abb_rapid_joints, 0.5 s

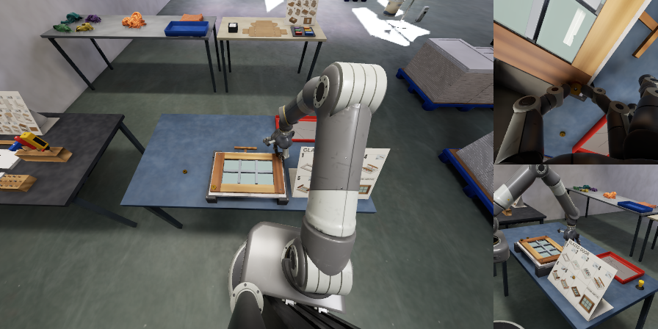R joints -7 40 5 103 -17 44 -33, 601 101 920, 0 0 -100, 81 59 0, 18, tips 0 -22 175, 30 114 165, 0 19 178, -30 113 166. Torso joints 823. Base. Head 11 57. Camera 9 171 1679, 53 10 -84, 19 -98 0
MoveAbsJ [-6.6,39.6,5.0,102.5,-16.9,44.1,-32.7], vmax, fine, tool0;
g_MoveTo 17.6;
Set_thumb [0.0,-21.5,174.8];
Set_index [30.3,114.1,165.2];
Set_middle [0.0,19.3,177.9];
Set_ring [-30.3,113.5,165.7];
Set_torso [823.0];
Set_base [0.0,0.0,0.0];
Set_head [11.1,57.0];

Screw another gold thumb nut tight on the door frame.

MoveAbsJ [-18.4,39.9,-10.1,102.5,-1.4,44.5,17.4], vmax, fine, tool0;
g_MoveTo 2.8;
Set_thumb [0.0,-7.6,169.4];
Set_index [30.3,98.7,174.4];
Set_middle [0.0,-5.2,166.9];
Set_ring [-30.3,98.2,174.9];
Set_head [11.1,57.1];
